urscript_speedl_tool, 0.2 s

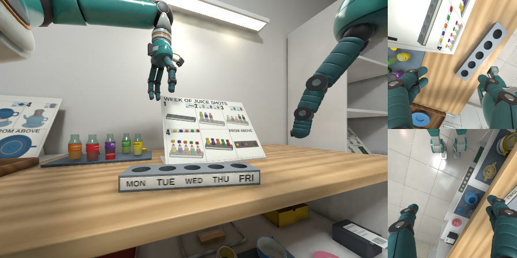R 188 -4 112, 0 100 0, -70 0 72, 126, tips 0 -75 146, 12 74 147, -12 74 147. L -99 -115 401, 1 100 0, 63 -1 -77, 96, tips 0 59 146, 12 -55 147, -12 -55 147. Base. Head 46 0. Camera 126, 0 0 100, 100 0 0

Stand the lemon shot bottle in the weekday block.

speedl(in_tool([0.000, 0.000, 0.000, 0.00, 0.00, 0.00]), a=5) # right
rq_move(0) # right
set_thumb([0.000, 0.000, 0.000]) # right
set_index([0.000, 0.000, 0.000]) # right
set_middle([0.000, 0.000, 0.000]) # right
speedl(in_tool([-0.008, -0.220, 0.026, 0.02, 0.01, 0.27]), a=5) # left
rq_move(89) # left
set_thumb([0.000, -0.019, 0.001]) # left
set_index([0.000, 0.033, 0.000]) # left
set_middle([0.000, 0.033, 0.000]) # left
set_base([0.000, 0.000, 0.00])
set_head([0.00, 0.00])
